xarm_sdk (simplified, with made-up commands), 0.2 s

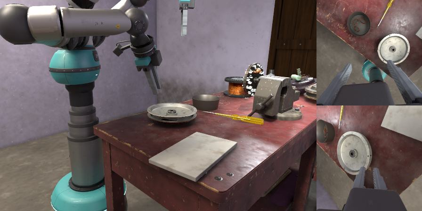R 353 -272 166, 22 47 -86, -29 -81 -51, 17. L 461 37 349, 0 0 -100, 0 -100 0, 80. Camera 382 -1015 313, -3 96 -27, 100 3 0
right.set_servo_cartesian([353.2, -271.6, 166.1, -149.2, -2.4, -20.9])
right.set_gripper_position(185)
left.set_servo_cartesian([461.1, 37.2, 349.4, 180.0, 0.0, 0.0])
left.set_gripper_position(850)

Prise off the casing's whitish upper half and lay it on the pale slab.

right.set_servo_cartesian([346.6, -245.7, 133.2, -141.8, -1.7, -25.7])
right.set_gripper_position(132)
left.set_servo_cartesian([461.1, 37.0, 349.5, 180.0, 0.0, 0.0])
